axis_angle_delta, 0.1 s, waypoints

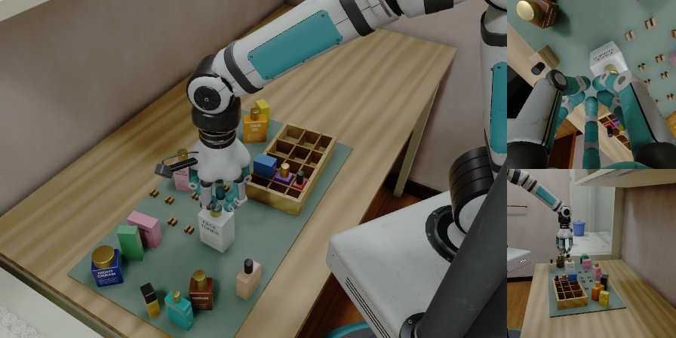R 326 346 926, 0 0 -100, 64 -77 0, 15, tips 0 -16 146, 15 -5 145, 9 12 145, -10 13 145, -16 -5 145. Base. Camera -215 538 1545, 66 -31 -69, -42 -91 1

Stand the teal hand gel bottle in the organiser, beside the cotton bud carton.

position: -3.8 4.3 -0.1; rotation: 0.84 0.55 0.01 1.3; gripper: 0.2; thumb: 0.0 0.2 -0.2; index: -0.4 0.2 -0.2; middle: -0.3 -0.3 -0.2; ring: 0.3 -0.4 -0.2; little: 0.5 0.2 -0.2
